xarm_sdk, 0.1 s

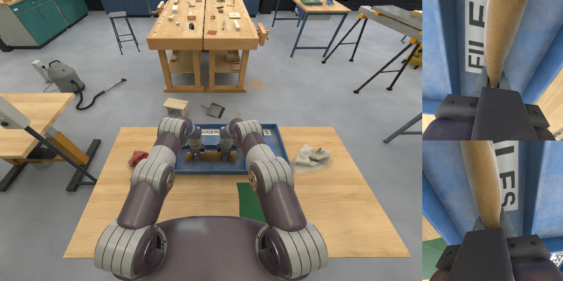R 550 -79 824, 1 0 -100, 100 1 1, 28. L 546 82 825, 0 -1 -100, -100 0 0, 23. Base. Head 0 52. Camera 17 0 1670, 61 0 -79, 0 -100 0
right.set_servo_cartesian([550.0, -79.1, 823.6, 179.6, 0.0, 90.4])
right.set_gripper_position(254)
left.set_servo_cartesian([546.2, 81.7, 824.7, 179.8, -0.6, -90.0])
left.set_gripper_position(212)
base.move(0.0, 0.0, 0.0)
head.move(0.0, 52.1)

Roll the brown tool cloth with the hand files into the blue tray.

right.set_servo_cartesian([549.7, -79.1, 821.1, 179.5, 0.1, 90.4])
right.set_gripper_position(165)
left.set_servo_cartesian([546.1, 81.8, 822.1, 179.8, -0.5, -89.9])
left.set_gripper_position(123)
base.move(0.1, -0.1, 0.0)
